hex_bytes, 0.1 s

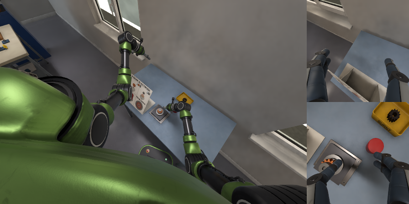R 155 854 404, 6 93 36, 99 -2 -10, 75, tips 0 -47 146, 12 45 147, -12 46 147. L -105 568 772, 2 80 60, 92 22 -32, 126, tips 0 75 145, 12 -74 147, -12 -74 147. Camera 1823, 0 87 48, 100 0 0

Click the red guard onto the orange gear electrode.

7E68C18528398CD7D765E800800800800800800800800800800800800800800800000800800800800800800800800800
